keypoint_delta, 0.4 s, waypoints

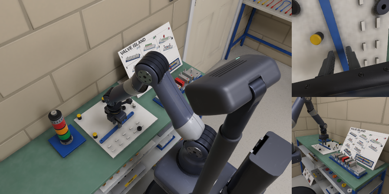R -150 1063 718, 0 100 0, 77 0 -63, 28. Base. Camera 1904, 0 76 65, 100 0 0

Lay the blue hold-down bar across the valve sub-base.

R499520500500501500500501501 B500500500
